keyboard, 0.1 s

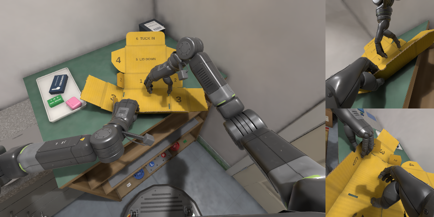R -15 484 434, 1 100 -1, -99 1 10, 63, tips 15 8 124, 21 86 125, 4 85 125, -13 86 121, -28 88 109. L -108 494 328, 5 89 46, -10 46 -88, 0, tips 15 -41 124, 21 -53 126, 4 -52 126, -13 -51 120, -27 -48 108. Base. Head -2 52. Camera 1364, -1 82 58, 100 1 0

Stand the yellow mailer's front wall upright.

R> a1 f8 s1
